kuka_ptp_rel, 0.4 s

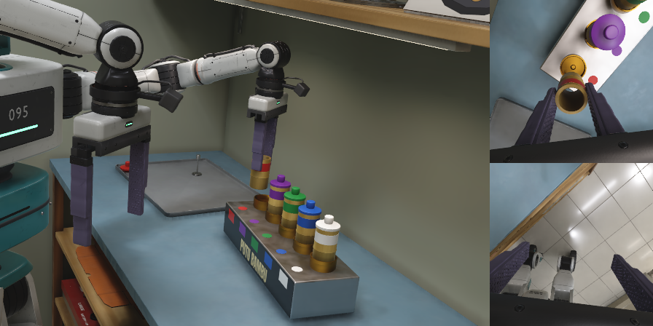R joints 149 19 -135 98 -36 74 -133, 424 -121 260, 0 0 -100, 0 -100 0, 128. L joints 93 75 -73 84 89 -110 5, 428 514 193, -1 0 -100, -6 -100 0, 44. Torso joints 375. Base. Camera 911 -870 637, -34 89 -29, 92 38 9

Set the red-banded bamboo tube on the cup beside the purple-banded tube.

R: PTP_REL {A1 -0.03, A2 0.04, A3 -0.02, A4 0.05, A5 -0.04, A6 -0.05, A7 0.00}
L: PTP_REL {A1 -1.10, A2 -2.86, A3 -0.42, A4 -2.40, A5 -0.80, A6 1.60, A7 0.32}
L: GRIP(34.0)
